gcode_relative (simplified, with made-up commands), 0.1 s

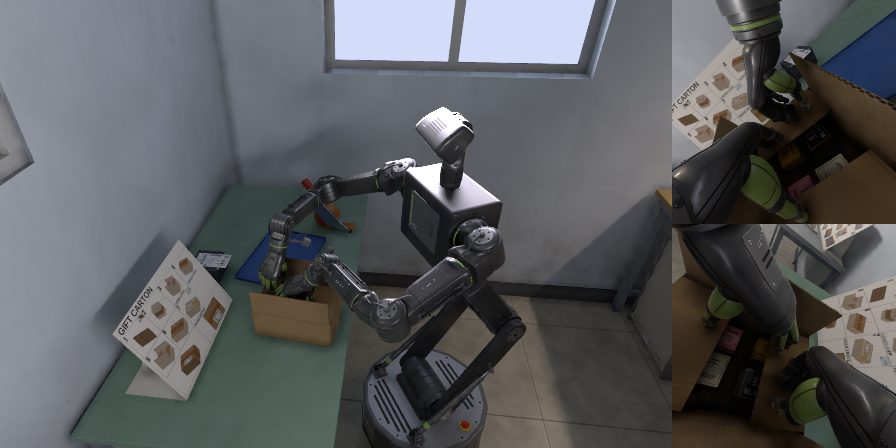R 521 -187 116, -16 -14 -98, 75 63 -21, 15, tips 15 31 124, 22 61 125, 4 62 125, -12 63 122, -27 65 109. L 492 -90 112, 3 -2 -100, -82 57 -4, 96, tips 16 10 123, 21 -106 124, 4 -106 125, -12 -107 122, -28 -105 102. Base. Camera 744 988 1177, -28 -77 -57, -94 35 -1

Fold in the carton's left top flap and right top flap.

T1 G91 G1 X-0.2 Y0.1 Z-0.9 A0.0 B0.0 C0.0 S17.4
T2 G91 G1 X0.2 Y0.0 Z-0.7
